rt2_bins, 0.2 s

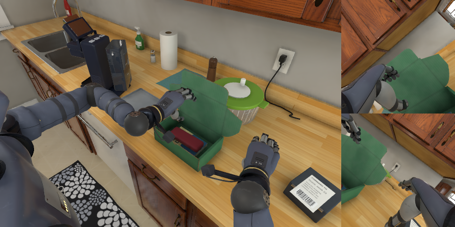R 604 -250 179, 54 19 -82, 77 27 57, 96, tips 15 -12 123, 21 106 124, 4 106 125, -13 107 122, -28 104 102. L 595 20 207, 71 7 -70, -70 -4 -71, 66, tips 15 -6 124, 21 -87 126, 4 -87 125, -12 -88 122, -27 -90 109. Base. Camera 175 -376 685, 49 57 -66, 75 -66 -1

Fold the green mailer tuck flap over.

0 128 128 128 128 128 128 0 128 128 128 128 128 128 128 128 128 128 128 128 128 128 128 138 127 144 129 100 128 80 128 128 128 128 128 128 128 128 128 128 128 128 128 128 128 128 128 128
